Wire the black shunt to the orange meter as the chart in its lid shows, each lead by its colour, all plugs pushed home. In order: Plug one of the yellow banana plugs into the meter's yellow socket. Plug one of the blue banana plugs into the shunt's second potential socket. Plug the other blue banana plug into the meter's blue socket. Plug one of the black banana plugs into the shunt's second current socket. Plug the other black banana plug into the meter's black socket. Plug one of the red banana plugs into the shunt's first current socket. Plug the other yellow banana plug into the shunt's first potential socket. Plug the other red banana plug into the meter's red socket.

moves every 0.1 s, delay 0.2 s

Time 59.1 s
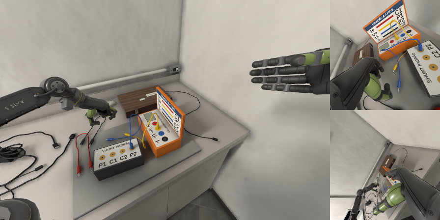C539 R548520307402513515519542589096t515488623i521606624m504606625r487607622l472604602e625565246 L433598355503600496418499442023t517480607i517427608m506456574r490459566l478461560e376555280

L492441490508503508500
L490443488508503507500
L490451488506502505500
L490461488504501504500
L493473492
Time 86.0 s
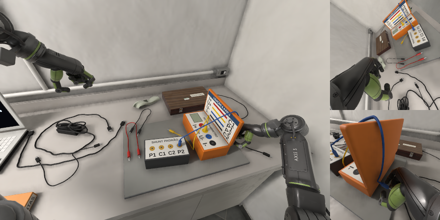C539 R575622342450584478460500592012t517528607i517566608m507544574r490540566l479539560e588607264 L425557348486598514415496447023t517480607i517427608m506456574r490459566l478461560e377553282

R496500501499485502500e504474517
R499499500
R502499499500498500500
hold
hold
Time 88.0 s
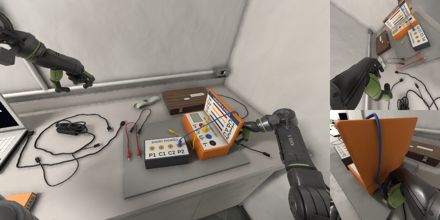C539 R574623343453581465440500580000t518539605i520550606m506544572r490540564l479539558e590595272 L425557348486598514415496447023t517480607i517427608m506456574r490459566l478461560e377553282

Rt500502499i500498498
Ri500497498m500500498r500501498l500500498
Rt501502498i501497498m500500497r500500497
Rm500500497l501500497
Rm500500497r500500497
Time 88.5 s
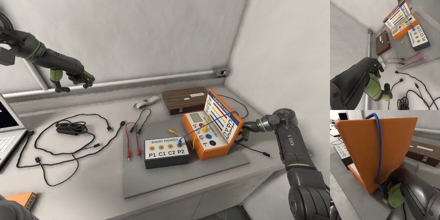C539 R574622343453581465440500580000t517540606i519551608m506543573r490540565l479539559e590595272 L425557348486598514415496447023t517480607i517427608m506456574r490459566l478461560e377553282

Rt500502499
Rt500498500i500502500m500500499r500501500
Rt500492501i499511500m500500503r500500502l500500502
Rt500488501i498516500m500500505
Rt500489500i498514500r499500502
Rr500500502l500500502
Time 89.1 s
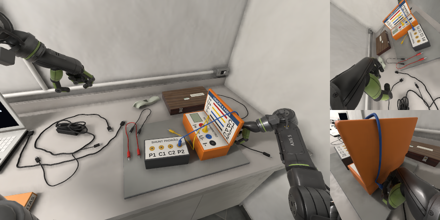C539 R574622343453581465440500580000t518537606i520554608m506543570r491540563l479539557e590595272 L425557348486598514415496447023t517480607i517427608m506456574r490459566l478461560e377553282

Rr500500502
hold
hold
hold
hold
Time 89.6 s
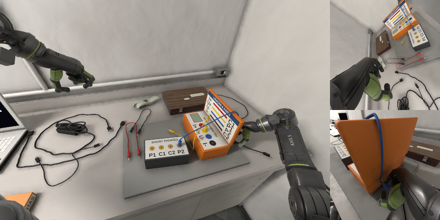C539 R574622343453581465440500580014t518527606i518568608m506544574r490540566l479539560e590595272 L425557348486598514415496447023t517480607i517427608m506456574r490459566l478461560e377553282

hold
hold
hold
hold
hold
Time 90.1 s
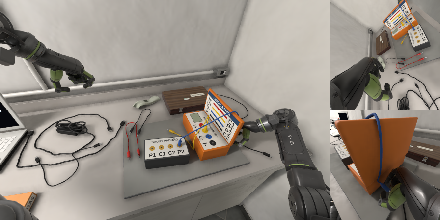C539 R574622343453581465440500580015t518526606i518568608m506544574r490540566l479539560e590595272 L425557348486598514415496447023t517480607i517427608m506456574r490459566l478461560e377553282

hold
hold
hold
hold
hold
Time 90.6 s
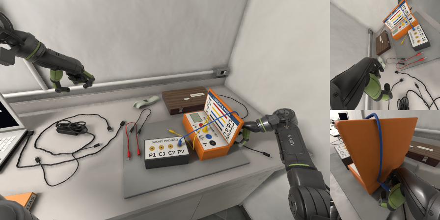C539 R574622343453581465440500580015t518526606i518568608m506544574r490540566l479539560e590595272 L425557348486598514415496447023t517480607i517427608m506456574r490459566l478461560e377553282

hold
hold
hold
hold
hold
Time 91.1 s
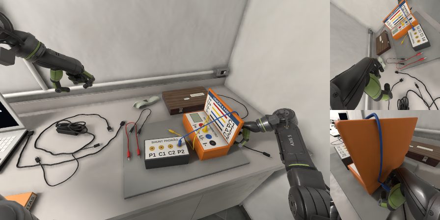C539 R574622343453581465440500580015t518526606i518568608m506544574r490540566l479539560e590595272 L425557348486598514415496447023t517480607i517427608m506456574r490459566l478461560e377553282

hold
R500500499
R500502500
R499503500
R499504500
R499504500e502497500
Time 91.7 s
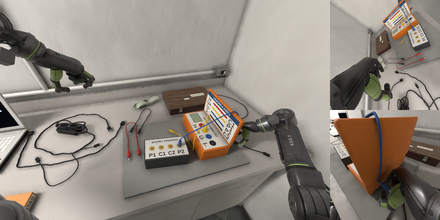C539 R574623344453581465440500580015t518526606i518568608m506544574r490540566l479539560e590595272 L425557348486598514415496447023t517480607i517427608m506456574r490459566l478461560e377553282

R499503500e503496500
R501502500e502497500
hold
hold
R500498498
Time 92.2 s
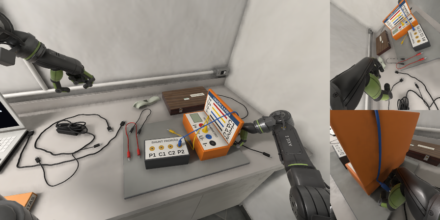C539 R573626344453581465440500580015t518526606i518568608m506544574r490540566l479539560e591594272 L425557348486598514415496447023t517480607i517427608m506456574r490459566l478461560e377553281

Rt500505500i500495500
hold
Ri500495500
Ri501495500
Ri501495500
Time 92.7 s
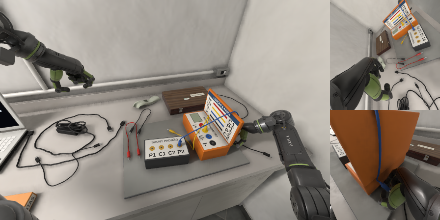C539 R573625344453581465440500580010t518530606i518565608m506544574r490540566l479539560e591594272 L425557348486598514415496447023t517480607i517427608m506456574r490459566l478461560e377553282

Rt500501500i501495500
Rt500503500i500495500
Rt500504500i500495500
Rt500500499i500499499
Rt500504498i501496497m500500498r500500498l500500498
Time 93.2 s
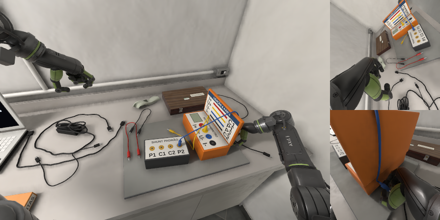C539 R573625344453581465440500580004t518532606i519558608m506543574r490540566l479539560e591594272 L425557348486598514415496447023t517480607i517427608m506456574r490459566l478461560e377553282

Rt501507496i502493495m500500497r500500497
Rt501509496i502492495m500500497l501500497
Rt501509496i501491495m500500497r500500497
Rt501508497i501491496m500500497r500500497l501501497
Rm500500497
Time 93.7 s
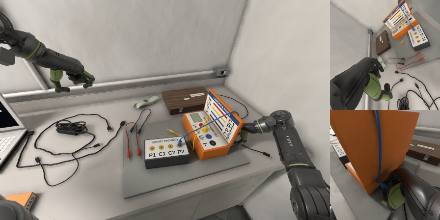C539 R573625344453581465440500580001t518534605i519557607m506544572r490540563l479539558e591594272 L425557348486598514415496447023t517480607i517427608m506456574r490459566l478461560e377553282

Rm500500497r500500497l500500498
Rm500500497l500500498
R502494499m500500497r500501497l500500498
R505485500
R508473501501499501500m500500497l500501498
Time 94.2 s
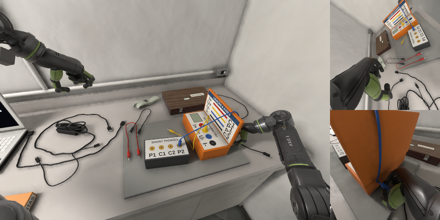C539 R573625344453581465440500580000t517535606i519556608m506544567r491540559l479540554e591594272 L425557348486598514415496447023t517480607i517427608m506456574r490459566l478461560e377553282

R510463501503498501500m500501498r499501499
R511456502504497501500
R509454502504496502500
R507453502504496502500m500501499r500501499l500501499
R504454503504497501500
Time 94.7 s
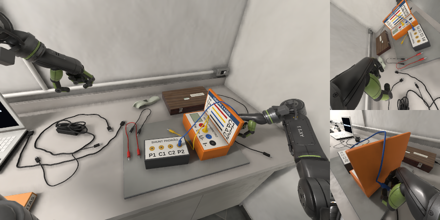C539 R577610346453582467438497579001t517535606i519556608m506544563r490542557l479541551e594586275 L425557348486598514415496447023t517480607i517427608m506456574r490459566l478461560e377553282

R501454504505497500500
R497454504505496500500
R492455505504496500500
R486456506504496499500e493463509
R480459507504497498500e495465506
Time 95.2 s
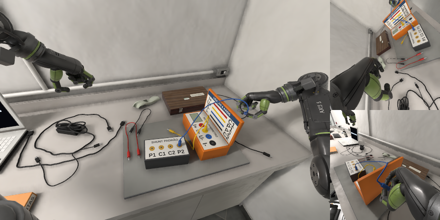C539 R579587348454584470434490574001t517535606i519556608m506545562r490542556l478542551e594570280 L425557348486598514415496447023t517480607i517427608m506456574r490459566l478461560e377553281

R474464507504497498500e492471506 Le501501503
R468472508505497498500e487480507
R462478509505497498500e482487509
R458487508505497498500
R456494508505498497500
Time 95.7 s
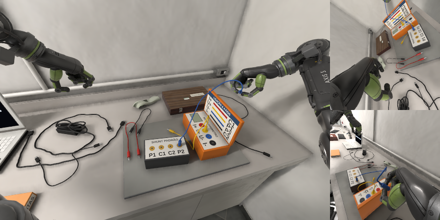C539 R566565354459588475428486568001t517535606i519556608m506545562r490542556l478542551e590554284 L425557348486598514415496447023t517480607i517427608m506456574r490459566l478461560e377553282

R456500507505498496500
R456505506505497496500 L501498498
R462508505504498496500
R472508503503499497500
R483505501503499499500
